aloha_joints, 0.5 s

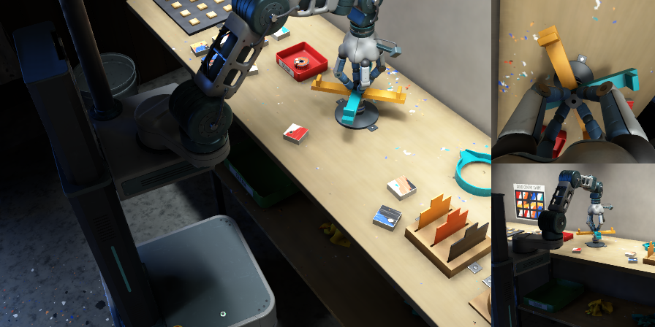R joints 67 -75 34 79 0 68 -154, 575 -82 934, 0 0 -100, -96 29 0, 23, tips 0 -19 156, 21 0 157, 0 22 157, -21 0 157. Torso joints 560. Base. Camera -104 -1188 1961, 21 67 -71, 92 -38 -9
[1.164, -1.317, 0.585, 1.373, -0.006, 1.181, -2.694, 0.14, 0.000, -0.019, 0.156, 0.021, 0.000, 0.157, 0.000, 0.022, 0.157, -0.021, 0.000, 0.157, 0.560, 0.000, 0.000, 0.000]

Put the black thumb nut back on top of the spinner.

[1.143, -1.292, 0.565, 1.409, -0.003, 1.162, -1.676, 0.05, 0.000, 0.007, 0.140, -0.018, 0.001, 0.127, 0.000, -0.020, 0.123, 0.018, 0.001, 0.127, 0.559, 0.000, 0.000, 0.000]
